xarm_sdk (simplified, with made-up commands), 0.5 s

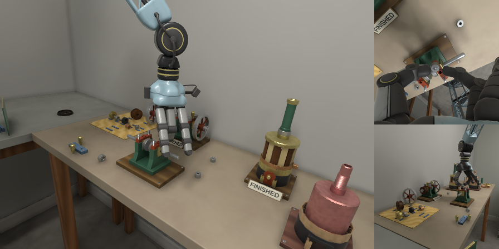R 593 -184 979, 0 0 -100, -72 -69 0, 22, tips 0 -24 158, 30 125 157, 0 22 160, -30 124 157. Base. Camera 68 -464 1253, 87 35 -36, 40 -91 9
arm.set_servo_cartesian([592.8, -184.0, 978.9, 179.9, 0.2, -46.2])
arm.set_gripper_position(125)
arm.move_thumb(0.0, -24.1, 158.2)
arm.move_index(30.3, 124.8, 156.8)
arm.move_middle(0.0, 21.7, 160.1)
arm.move_ring(-30.3, 124.2, 156.8)
base.move(0.0, 0.0, 0.0)

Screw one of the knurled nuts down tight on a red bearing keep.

arm.set_servo_cartesian([594.8, -184.6, 979.4, 180.2, 0.2, 11.5])
arm.set_gripper_position(124)
arm.move_thumb(0.0, -24.2, 158.3)
arm.move_index(30.3, 125.8, 156.5)
arm.move_middle(0.0, 21.8, 160.0)
arm.move_ring(-30.3, 124.0, 157.1)
base.move(0.1, 0.0, 0.0)
